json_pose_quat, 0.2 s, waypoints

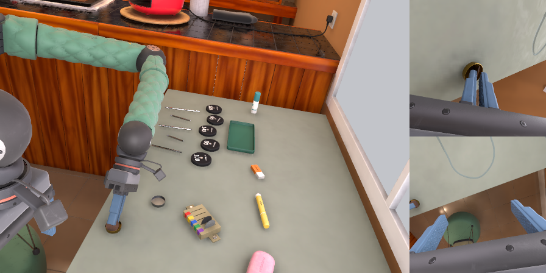R 732 -404 1024, 0 0 -100, 0 -100 0, 110. L 714 -111 805, 3 -64 -77, 3 -76 64, 6. Camera 1005 -634 1431, -15 84 -53, 96 25 12
{"right": {"position": [0.732, -0.404, 1.024], "rotation": [0.001, -1.000, 0.000, 0.001], "gripper": 0.110}, "left": {"position": [0.714, -0.111, 0.805], "rotation": [0.343, 0.939, 0.019, 0.010], "gripper": 0.006}}

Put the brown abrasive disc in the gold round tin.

{"right": {"rotation": [0.000, -1.000, 0.000, 0.001]}, "left": {"position": [0.713, -0.111, 0.806], "gripper": 0.008}}
